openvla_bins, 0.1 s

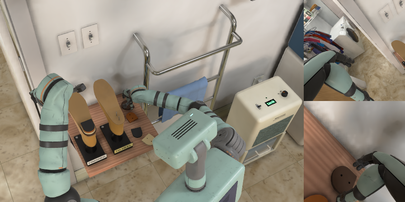R -123 6 1920, -5 59 80, -46 -73 51, 70, tips 13 -2 104, 18 80 105, 3 80 105. L -310 21 1113, -4 61 80, 73 56 -39, 81, tips 13 10 103, 18 -89 104, 3 -90 105. Base. Camera 1559, 4 -61 -79

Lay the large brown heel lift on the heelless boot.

128 131 131 128 128 128 205 128 132 128 128 125 128 128 126 128 128 128 128 128 128 128 255 128 128 128 128 128 128 128 128 128 128 128 128
